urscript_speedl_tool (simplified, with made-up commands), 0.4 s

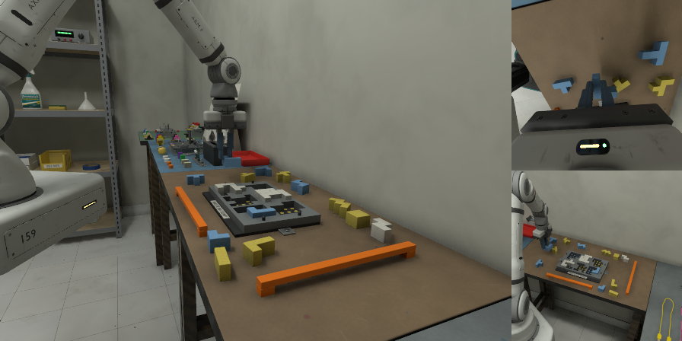R -83 145 832, 1 100 0, 96 -1 29, 14. Camera 221, 0 22 98, 100 -2 0

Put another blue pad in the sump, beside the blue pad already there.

speedl(in_tool([-0.167, 0.017, 0.000, 0.00, 0.00, 1.67]), a=5)
rq_move(231)
